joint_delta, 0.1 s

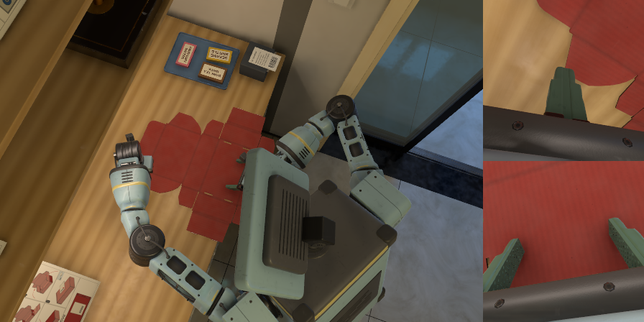R joints 101 38 -109 127 28 -63 79, 446 -77 20, 54 30 -79, 48 -88 0, 99. L joints 115 19 -106 51 103 -80 -10, 647 194 84, -2 -3 -100, -66 -75 3, 0. Torso joints 443. Base. Camera 118 323 1591, 21 -27 -94, -65 -75 7

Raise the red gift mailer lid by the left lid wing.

R507501491488507532480500 L474494500482490520493500 B500500500
